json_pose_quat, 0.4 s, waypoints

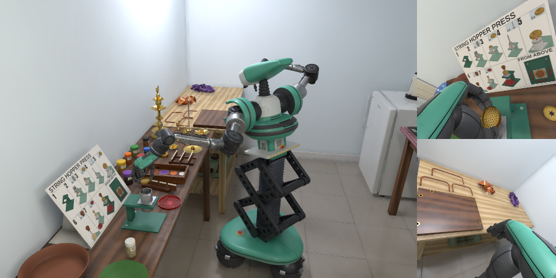R 515 -338 1066, 0 0 -100, 100 0 0, 96, tips 15 -12 123, 21 106 124, 4 106 125, -13 107 122, -28 104 102. L -26 847 987, 3 2 -100, -34 -94 -3, 36, tips 15 -17 124, 24 -67 125, 6 -68 125, -10 -43 56, -22 -42 51. Base. Camera -1210 1427 1748, 72 -57 -41, -62 -78 0
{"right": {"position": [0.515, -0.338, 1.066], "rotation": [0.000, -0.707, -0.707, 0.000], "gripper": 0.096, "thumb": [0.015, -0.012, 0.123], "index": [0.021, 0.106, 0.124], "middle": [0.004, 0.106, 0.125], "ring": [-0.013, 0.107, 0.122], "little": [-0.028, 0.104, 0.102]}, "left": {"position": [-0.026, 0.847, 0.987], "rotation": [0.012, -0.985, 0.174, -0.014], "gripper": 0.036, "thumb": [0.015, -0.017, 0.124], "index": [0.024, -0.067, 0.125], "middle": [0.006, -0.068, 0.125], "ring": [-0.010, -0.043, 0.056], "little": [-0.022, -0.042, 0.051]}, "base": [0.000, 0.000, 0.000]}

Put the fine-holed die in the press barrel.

{"left": {"position": [-0.055, 0.864, 0.972], "rotation": [0.017, -0.988, 0.152, -0.013], "gripper": 0.021, "thumb": [0.016, -0.034, 0.121], "index": [0.022, -0.057, 0.123], "middle": [0.006, -0.060, 0.122], "ring": [-0.011, -0.043, 0.056], "little": [-0.021, -0.041, 0.051]}}
